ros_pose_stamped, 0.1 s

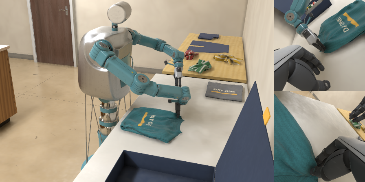R 505 -61 30, 0 2 -100, -28 96 2, 1, tips 16 36 125, 20 52 126, 7 51 126. L 455 141 138, 0 0 -100, -35 94 0, 26, tips 15 -26 124, 21 -67 126, 4 -68 125. Base. Camera 745 -1740 890, -27 88 -39, 95 30 1
right_pose: {position: {x: 0.5054, y: -0.0607, z: 0.0301}, orientation: {x: -0.143, y: 0.990, z: 0.008, w: 0.000}}
right_gripper: {position: 0.0013}
right_thumb: {thumb_x: 0.0157, thumb_y: 0.0356, thumb_z: 0.1249}
right_index: {index_x: 0.0204, index_y: 0.0522, index_z: 0.1256}
right_middle: {middle_x: 0.0073, middle_y: 0.0515, middle_z: 0.1264}
left_pose: {position: {x: 0.4547, y: 0.1412, z: 0.1382}, orientation: {x: -0.178, y: 0.984, z: 0.000, w: 0.001}}
left_gripper: {position: 0.0263}
left_thumb: {thumb_x: 0.0152, thumb_y: -0.0261, thumb_z: 0.1244}
left_index: {index_x: 0.0207, index_y: -0.0673, index_z: 0.1257}
left_middle: {middle_x: 0.0042, middle_y: -0.0676, middle_z: 0.1251}
base: {forward: 0.0000, left: 0.0000, turn_left: 0.000}

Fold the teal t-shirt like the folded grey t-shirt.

right_pose: {position: {x: 0.4997, y: -0.0651, z: 0.0501}, orientation: {x: -0.117, y: 0.993, z: 0.003, w: -0.002}}
right_gripper: {position: 0.0000}
right_thumb: {thumb_x: 0.0185, thumb_y: 0.0665, thumb_z: 0.1117}
right_index: {index_x: 0.0192, index_y: 0.0332, index_z: 0.1167}
right_middle: {middle_x: 0.0052, middle_y: 0.0394, middle_z: 0.1202}
left_pose: {position: {x: 0.4544, y: 0.1412, z: 0.1379}, orientation: {x: -0.178, y: 0.984, z: 0.000, w: 0.001}}
left_gripper: {position: 0.0266}
left_thumb: {thumb_x: 0.0154, thumb_y: -0.0258, thumb_z: 0.1246}
left_index: {index_x: 0.0207, index_y: -0.0678, index_z: 0.1250}
left_middle: {middle_x: 0.0042, middle_y: -0.0678, middle_z: 0.1252}
base: {forward: -0.0001, left: -0.0001, turn_left: 0.000}
